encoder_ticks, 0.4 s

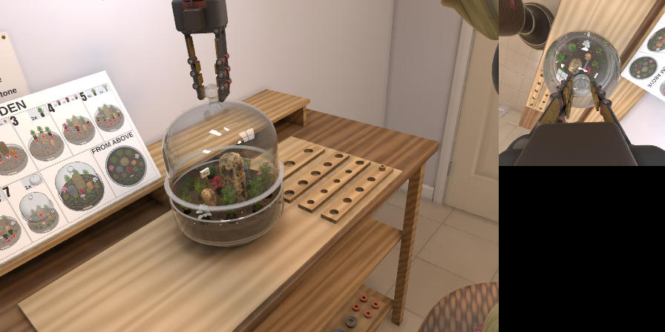R joints 25 21 14 65 0 81 -125, 630 -277 361, 0 0 -100, 99 17 0, 36. Torso joints 247. Camera 223 422 644, 38 -77 -51, -92 -39 -9
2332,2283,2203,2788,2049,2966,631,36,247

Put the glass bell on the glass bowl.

2333,2285,2204,2787,2049,2964,630,0,247
